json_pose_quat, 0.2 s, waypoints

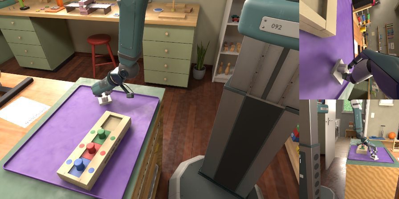R 200 -577 38, -34 -46 -82, 79 -61 1, 3, tips 15 33 124, 16 58 126, 7 43 69. Base. Camera 597 4 568, -60 -48 -64, -61 80 -2
{"arm": {"position": [0.200, -0.577, 0.038], "rotation": [0.138, 0.857, 0.417, -0.268], "gripper": 0.003, "thumb": [0.015, 0.033, 0.124], "index": [0.016, 0.058, 0.126], "middle": [0.007, 0.043, 0.069]}, "base": [0.000, 0.000, 0.000]}

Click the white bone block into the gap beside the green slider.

{"arm": {"position": [0.200, -0.579, 0.038], "rotation": [0.054, 0.938, 0.307, -0.151], "gripper": 0.001, "thumb": [0.016, 0.039, 0.123], "index": [0.017, 0.053, 0.124], "middle": [0.007, 0.043, 0.070]}, "base": [0.000, 0.000, 0.001]}
